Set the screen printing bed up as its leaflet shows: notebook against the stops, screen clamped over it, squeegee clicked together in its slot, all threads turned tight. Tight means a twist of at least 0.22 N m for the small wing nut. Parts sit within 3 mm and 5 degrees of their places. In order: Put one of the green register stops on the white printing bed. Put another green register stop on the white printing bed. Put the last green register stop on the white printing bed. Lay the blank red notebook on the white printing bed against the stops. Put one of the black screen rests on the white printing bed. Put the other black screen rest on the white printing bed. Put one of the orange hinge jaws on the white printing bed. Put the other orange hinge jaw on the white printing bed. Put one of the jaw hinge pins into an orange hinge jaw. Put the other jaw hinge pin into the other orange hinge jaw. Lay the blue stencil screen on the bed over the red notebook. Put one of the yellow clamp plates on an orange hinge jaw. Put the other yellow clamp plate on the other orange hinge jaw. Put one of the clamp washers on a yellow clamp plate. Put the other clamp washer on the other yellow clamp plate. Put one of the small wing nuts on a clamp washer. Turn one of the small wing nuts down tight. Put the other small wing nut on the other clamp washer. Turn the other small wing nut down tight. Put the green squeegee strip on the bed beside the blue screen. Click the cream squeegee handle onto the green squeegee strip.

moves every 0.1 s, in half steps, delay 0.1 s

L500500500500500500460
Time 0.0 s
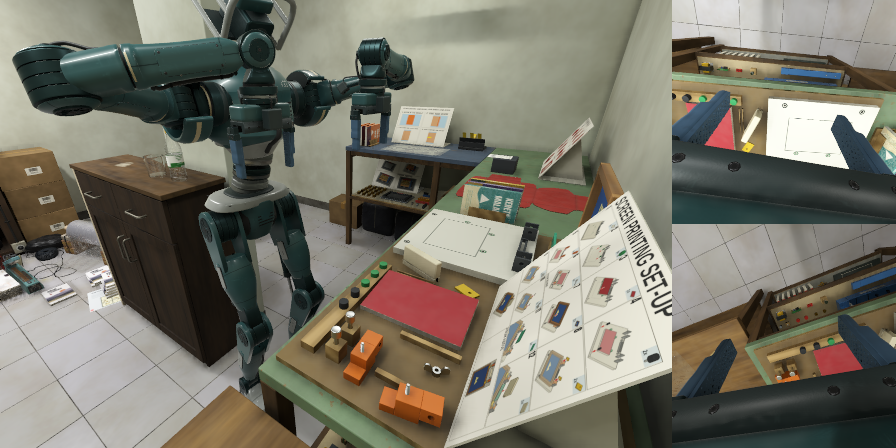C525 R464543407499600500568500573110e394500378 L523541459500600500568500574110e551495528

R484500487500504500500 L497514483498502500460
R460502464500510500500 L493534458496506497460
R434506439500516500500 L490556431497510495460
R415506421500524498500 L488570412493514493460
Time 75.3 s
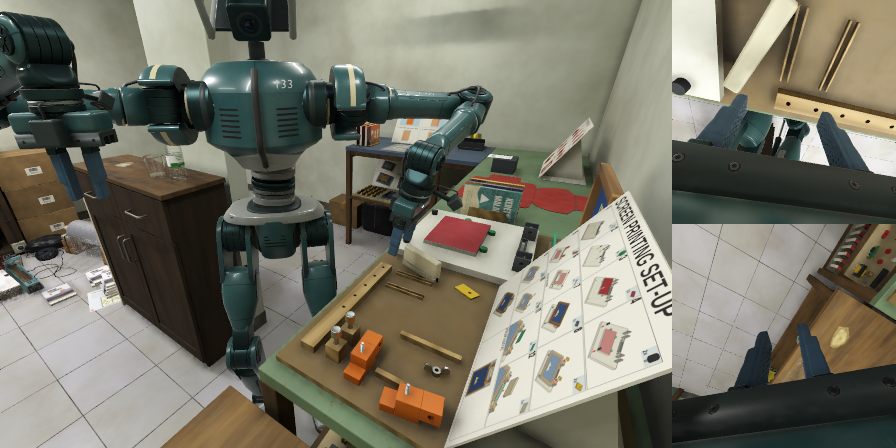C525 R400543367500600500599500512029e334508400 L536591408488599509444501417076e587518460

L446500372494500491500
L446500374493500493500
L446500374493500493500
L448500375493500493500
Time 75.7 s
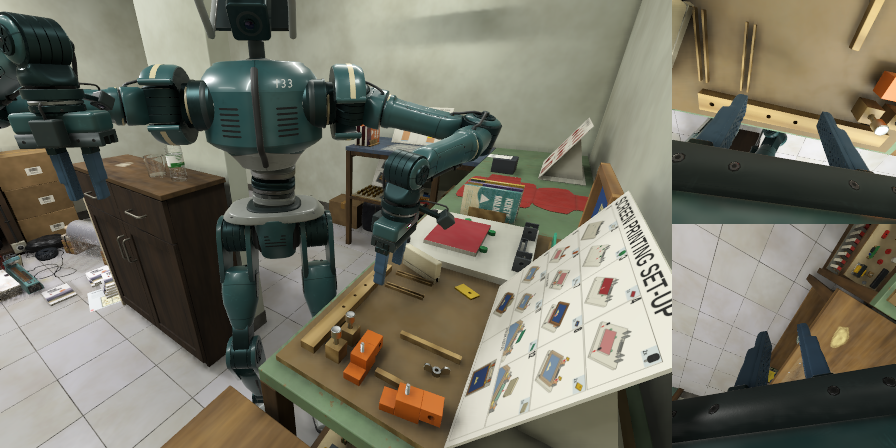C525 R400543367500600500599500512029e334508400 L525591380494600506444501417076e579530431

L444500372493500493500
L451512387493498493500
L464530416493500495500
L479534447
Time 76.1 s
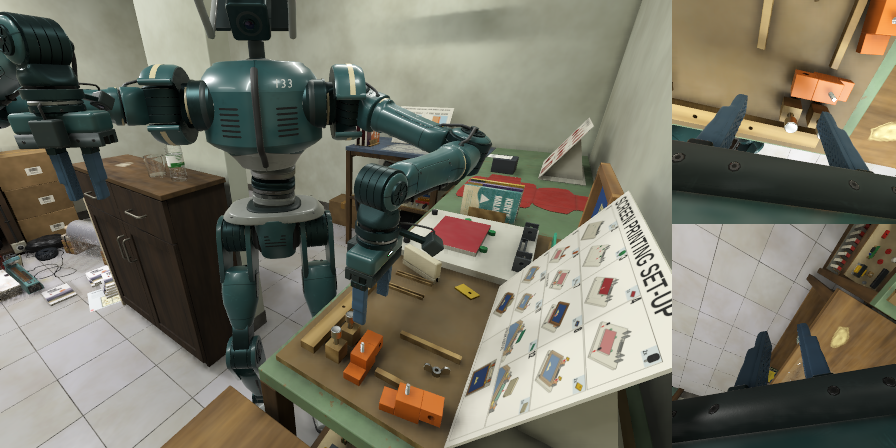C525 R400543367500600500599500512029e334508400 L514592354499600502445501416076e564534409

L494520479498500500500
hold
hold
hold
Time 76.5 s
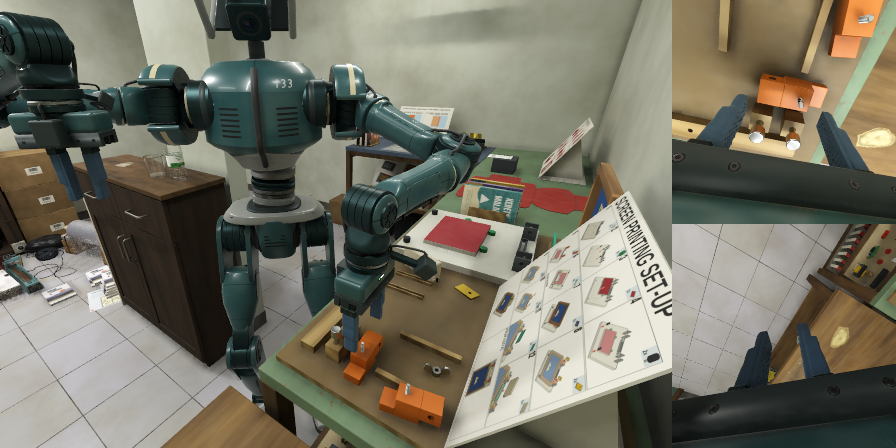C525 R400543367500600500599500512029e334508400 L511596347501600501445501416076e558536405

hold
L502516498
L505532497
L507538497500498500500
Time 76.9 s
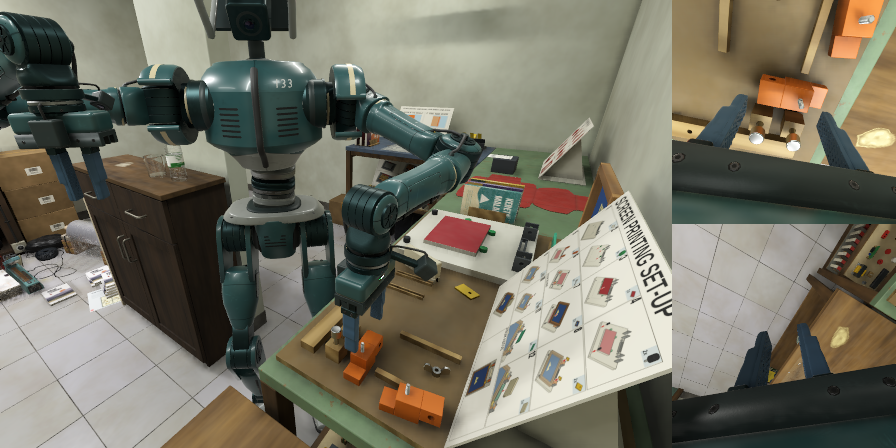C525 R400543367500600500599500512029e334508400 L511597347501600500445500416076e558537405

L505536497
L502530498
L500522498
hold
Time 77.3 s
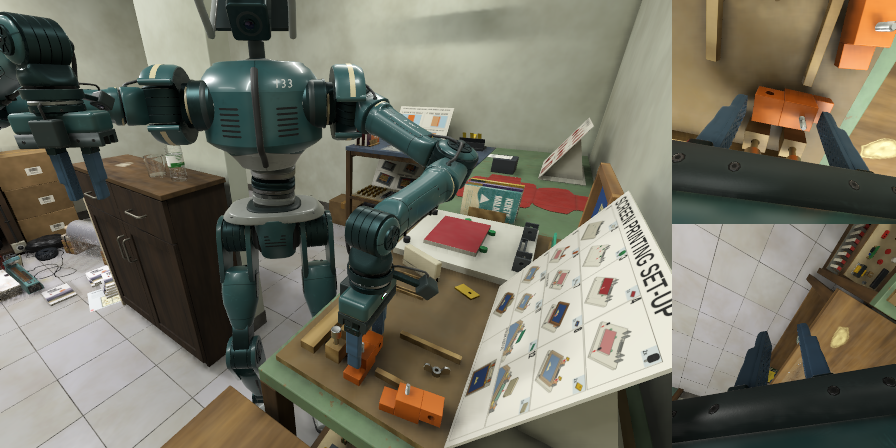C525 R400543367500600500599500512029e334508400 L512605347501600500446501416076e557540405

L502504500
L502500500500500500460
L500500500500500500460
L500500500500500500460
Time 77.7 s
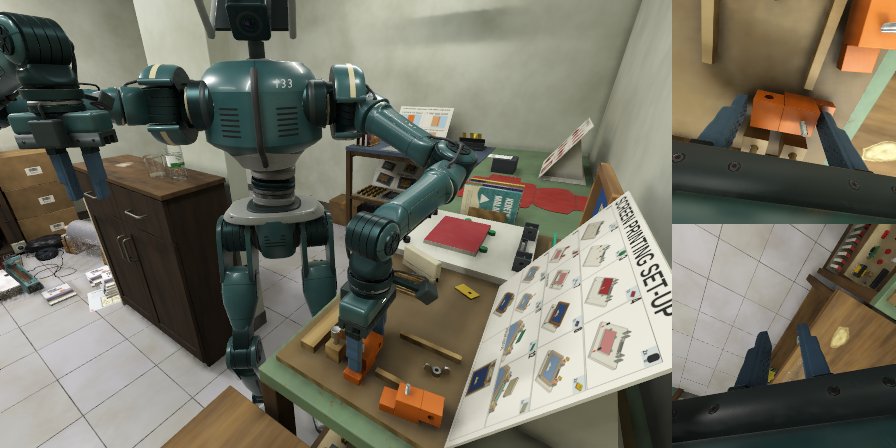C525 R400543367500600500599500512029e334508400 L512606347501600500446501416071e557540405

L500500500500500500460
L500500500500500500490
L500500500500500500490
L500500500500500500490
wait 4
L511476508500504500500
L525456519500510500500
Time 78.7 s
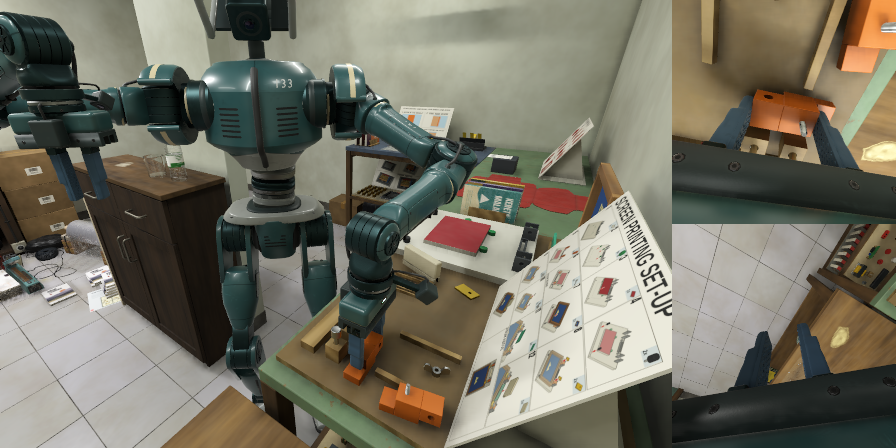C525 R400543367500600500599500512029e334508400 L512606347501600500446501416062e557540405

L560454541500518502500
L588470563500526502500
L604480574500532500500
L606486576500534500500e572462595
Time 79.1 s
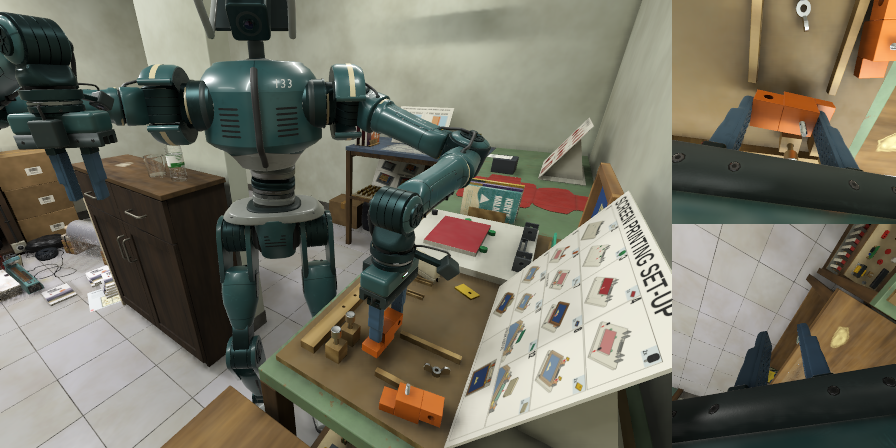C525 R400543367500600500599500512029e334508400 L524598355500600500436500424062e568535415

L606488576502536500500
L604486576502536500500
L604488576500536500500
L606488576500538500500
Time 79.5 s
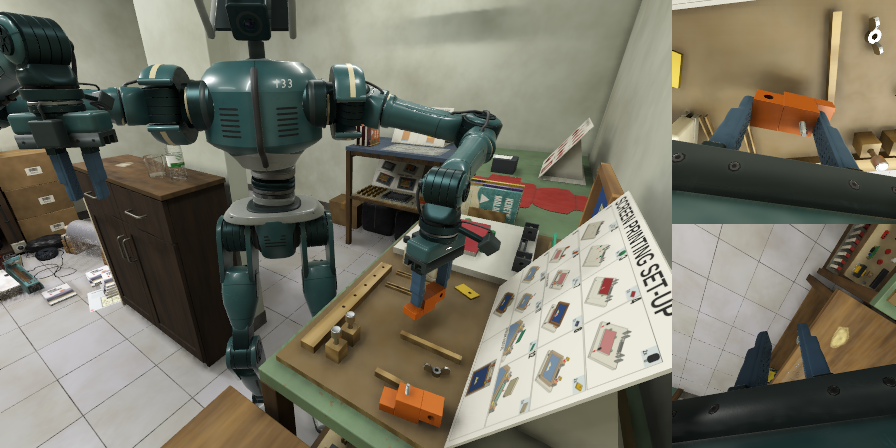C525 R400543367500600500599500512029e334508400 L546595372500600500418500443062e582527436

L602486576500540500500
L602486578500540500500
L602488578500540500500
L601488580500540500500
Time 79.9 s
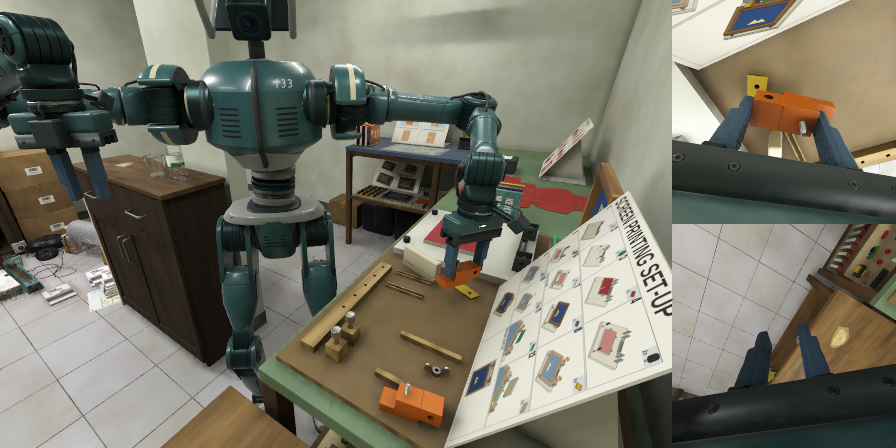C525 R400543367500600500599500512029e334508400 L569592388500600500405500469062e587518459

L599488583500540500500
L596488585500540500500
L594486584498540500500e483466572
L594486586498540498500
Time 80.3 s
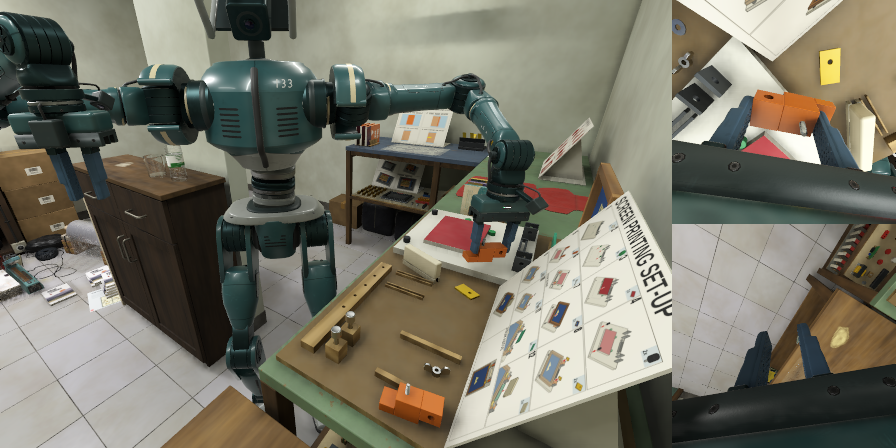C525 R400543367500600500599500512029e334508400 L588590404500600500400500495062e585508476

L594486588500540498500
L592488588500538500500
L594488588500536500500
L594488588500536498500e486496532
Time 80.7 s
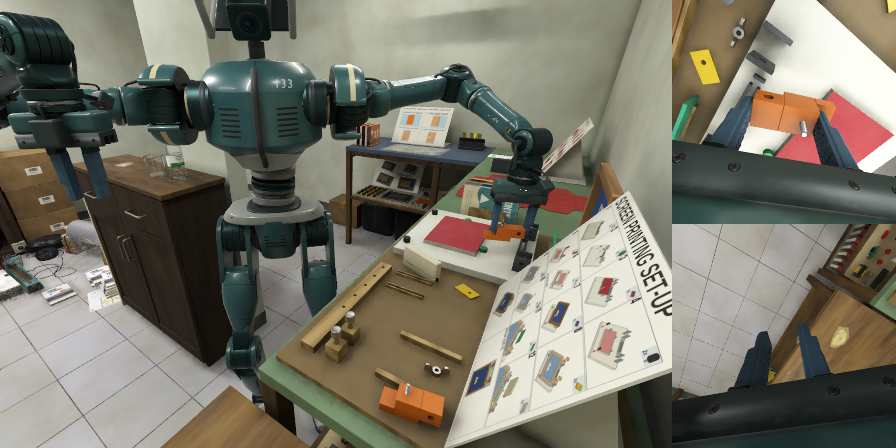C525 R400543367500600500599500512029e334508400 L610587426500600500404500527062e581502488

L592488586500534498500
L590492584500532500500
L573512568500526500500
L549530545500518498500
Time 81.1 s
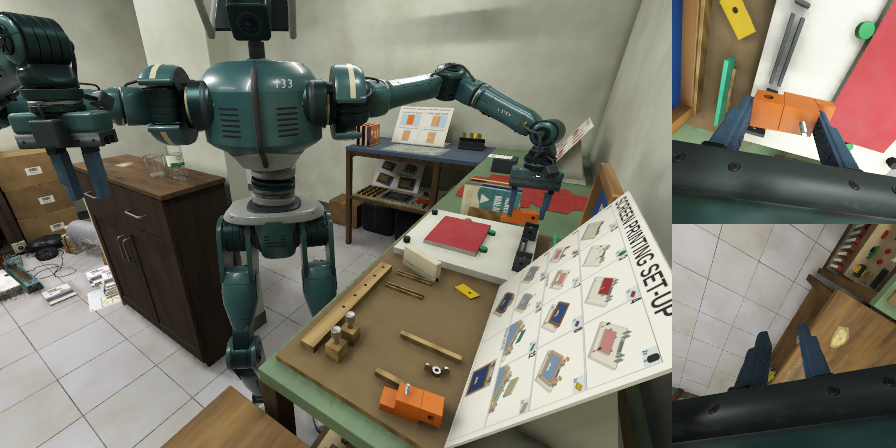C525 R400543367500600500599500512029e334508400 L628585443500600500412500547062e579502493

L524524523500510498500
L509508508
hold
hold
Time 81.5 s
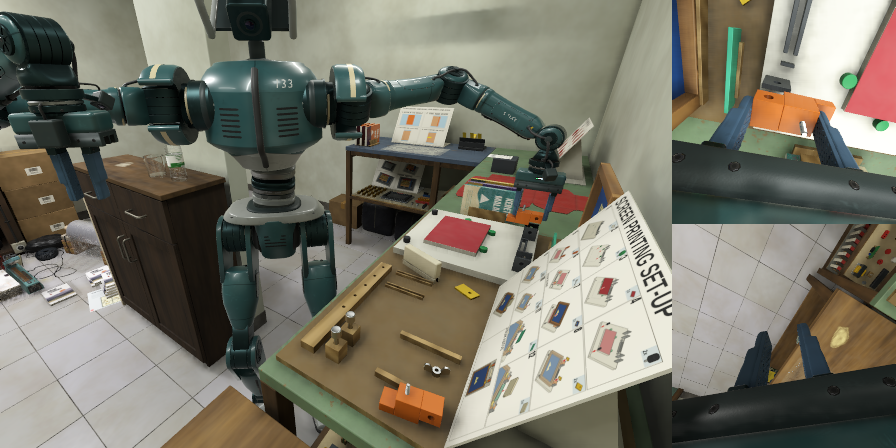C525 R400543367500600500599500512029e334508400 L637589452500600500418500557062e580504492

L497504506
L496508513502502500500
L498510512
L499510504
